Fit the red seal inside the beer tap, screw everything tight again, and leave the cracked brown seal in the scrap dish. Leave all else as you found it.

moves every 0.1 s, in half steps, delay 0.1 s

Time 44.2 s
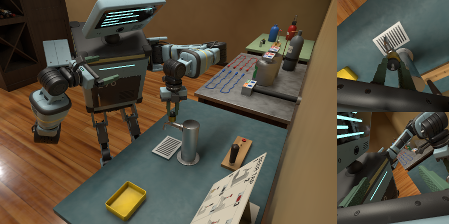C533 R444583459562507578570541441110e380647437 L510641464499600499597501525024e563586521

L500498500500394500500e497486501
L500498500500394500500
L500498500500392500500
L500498500500390500500e497488501
L500498500500392500500
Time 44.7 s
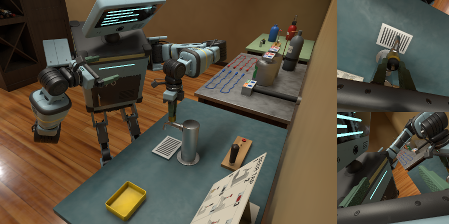C533 R444583459562507578570541441110e380647437 L510641464499600499531501595024e562583521

L500498500500392500500
L500498500500392500500e498486504
L500498500500392500500
L500498500500392500500
L500498500500392500500e497484503
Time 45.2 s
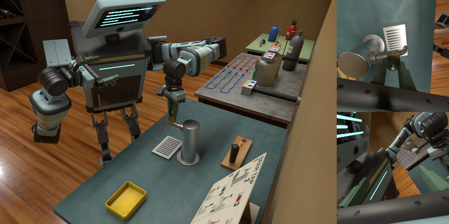C533 R444583459562507578570541441110e380647437 L510641464499600499427499568024e562580521

L500498500500390500500
L500498500500390500500
L500498500500392500500e494484499
L500498500500392500500
L500498500500392500500
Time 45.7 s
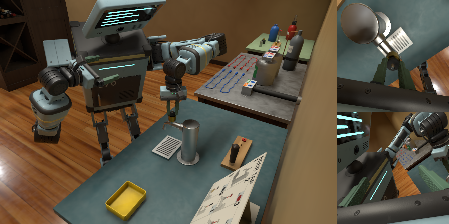C533 R444583459562507578570541441110e380647437 L510641464499600499402499483024e561577522

L501498498500392500500e494484499
L500498500500392500500
L500498500500390500500
L500498500502390501500e493480501
L500498500500392500500
